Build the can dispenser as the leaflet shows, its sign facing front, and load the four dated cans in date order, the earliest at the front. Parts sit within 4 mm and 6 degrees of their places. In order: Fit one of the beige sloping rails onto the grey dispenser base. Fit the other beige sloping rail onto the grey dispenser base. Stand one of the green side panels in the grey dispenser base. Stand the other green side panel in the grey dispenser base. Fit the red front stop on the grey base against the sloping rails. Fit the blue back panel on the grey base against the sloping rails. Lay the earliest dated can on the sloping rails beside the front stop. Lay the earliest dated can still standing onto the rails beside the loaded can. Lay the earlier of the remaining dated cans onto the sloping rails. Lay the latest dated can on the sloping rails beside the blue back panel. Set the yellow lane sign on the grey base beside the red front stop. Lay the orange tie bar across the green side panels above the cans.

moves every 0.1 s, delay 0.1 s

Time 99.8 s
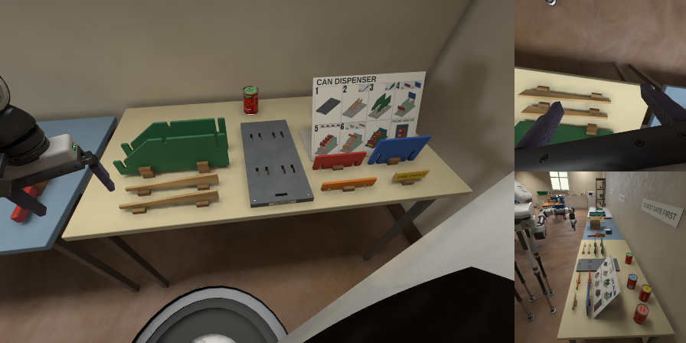C548 R413590310500600500412500452110e414542221 E471548

hold
R500497500
R500490500e500491500
R500482500e500482500
R500476500e500476500
R500476500e500477500
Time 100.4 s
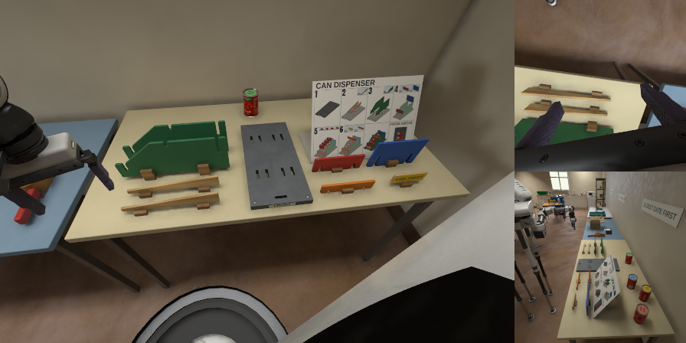C548 R413590310500600500412500452110e414543221 E471548

R500479500e500478500
R500487500e499484500
hold
hold
hold
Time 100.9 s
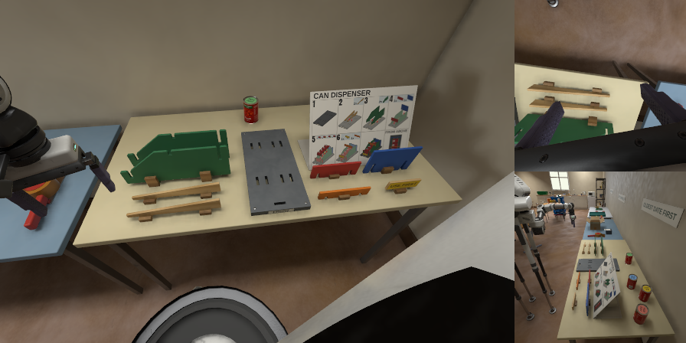C548 R413591310500600500412500452110e414543221 E471548

hold
hold
hold
B504495495
B511486485
B520476474
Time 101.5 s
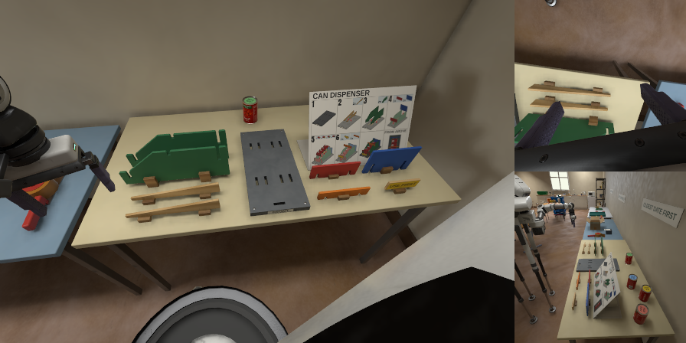C548 R413591310500600500412500452110e414543220 E471548

B526468466
B530463461
B531461459
B530463460
B527467464
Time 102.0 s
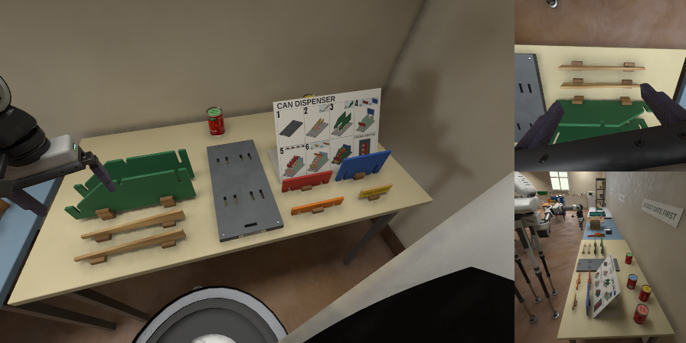C548 R413591310500600500412500452110e413543217 E471548

B521475472
B513484483
hold
hold
hold
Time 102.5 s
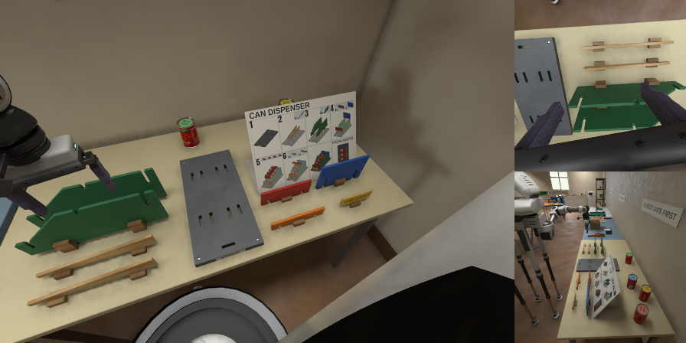C548 R413591310500600499412499452110e414543221 E471548

hold
hold
hold
hold
hold
E512500
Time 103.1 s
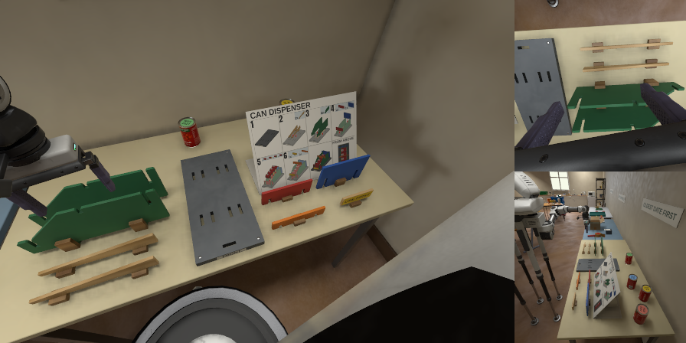C548 R413591310500600500412500452110e414543221 E471548

E537499
E567499
E587498
E585499
E560499
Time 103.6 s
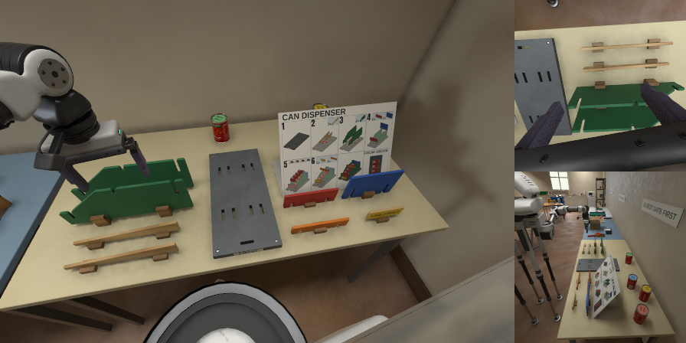C548 R431591326500600500404500470110e414543239 E483548

hold
hold
hold
hold
hold
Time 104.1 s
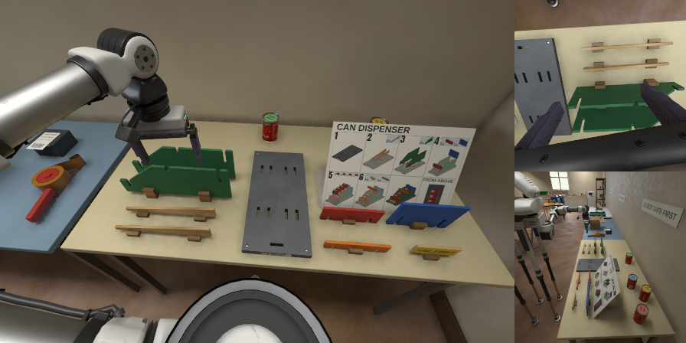C548 R452591339500600500400500491110e418543257 E495548

hold
R500490500500496500460
R500480499500491500460
R498474499500485500460e503492499
R496476498500482500500e500499500
R493484497500481500460e500500498
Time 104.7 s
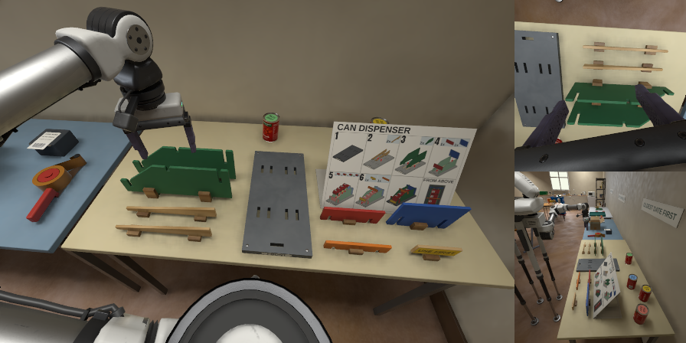C548 R452583339500600500403500476089e419540257 E495548

R492494496500481500460e501497493
R490507495500480500460e500498489
R488517494500480500500e498501487
R485530493500480500500e496507485
R483538493500480500500e494512484
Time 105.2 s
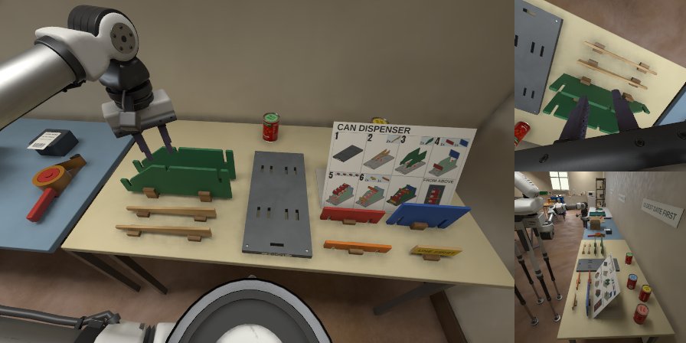C548 R447585336499600500417500445030e419540253 E495548

R481544492500480500500e494514485
R481545492500481500500e494514485
R481547492500481500500
R482546492500480500500
R482547492500480500500
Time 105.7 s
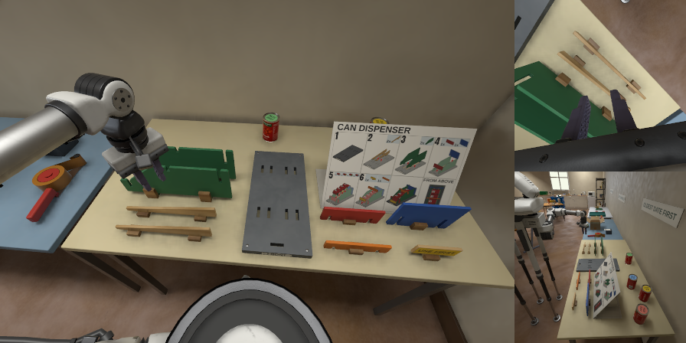C548 R439605333500600500437500422030e416547246 E495548

R482546492500481500500
R483547492500481500500
R485547493500480500500
R489547495501480500500
R492546497501481500500
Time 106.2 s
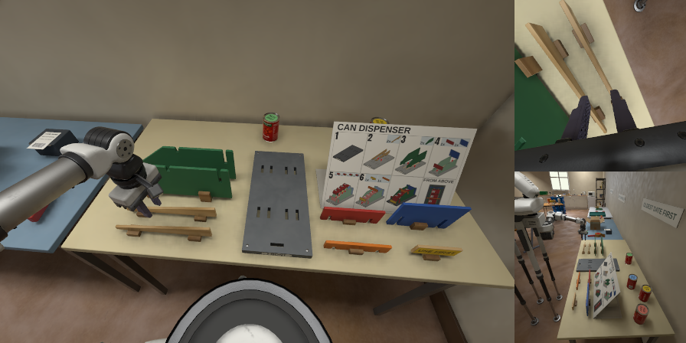C548 R430631329500600500471500404030e413556242 E495548

R495539498500485500500
R497530499500488500500
R499516500
hold
hold
